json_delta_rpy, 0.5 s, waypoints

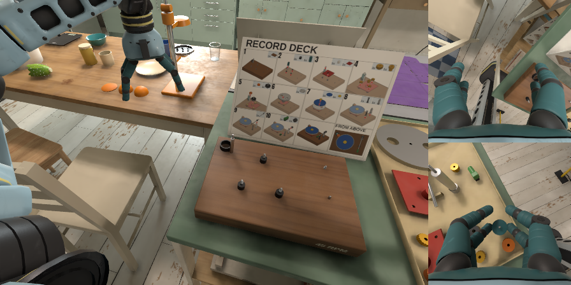R 416 -364 83, -15 -62 -77, -97 24 0, 19, tips 19 -18 131, 19 17 131, -19 20 132, -19 -20 132. L 469 379 214, -1 1 -100, 71 -70 -1, 112, tips 19 66 131, 19 -66 131, -19 -66 131, -19 66 131. Base. Camera 126 36 492, 62 31 -72, 45 -89 0

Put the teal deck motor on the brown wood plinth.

{"right": {"position": {"x": -0.9, "y": -0.7, "z": 26.5}, "rotation": {"roll": -0.1, "pitch": 0.1, "yaw": -0.1}, "thumb": {"thumb_x": 0.0, "thumb_y": -0.3, "thumb_z": -0.9}, "index": {"index_x": 0.0, "index_y": 0.4, "index_z": 0.0}, "middle": {"middle_x": 0.0, "middle_y": -7.1, "middle_z": -2.0}, "ring": {"ring_x": 0.0, "ring_y": 8.2, "ring_z": -2.8}}, "left": {"position": {"x": -0.3, "y": 0.7, "z": -0.1}, "rotation": {"roll": -0.4, "pitch": -0.2, "yaw": -0.5}, "index": {"index_x": 0.0, "index_y": -0.1, "index_z": 0.0}}, "base": {"forward": 0.1, "left": -0.2, "turn_left": 0.0}}
